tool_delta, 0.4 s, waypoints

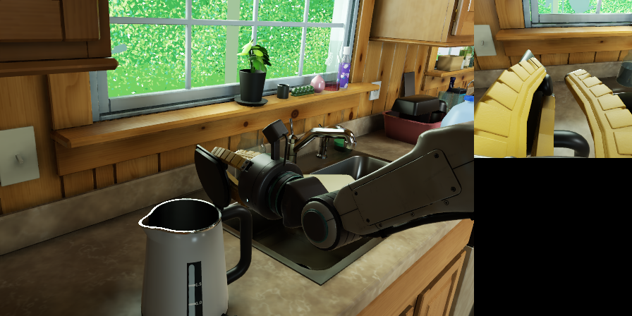R -7 242 645, -57 3 82, 79 -28 55, 27. Camera 520, 2 34 94, 100 -5 0

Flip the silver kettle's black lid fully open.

R497508501498499508497
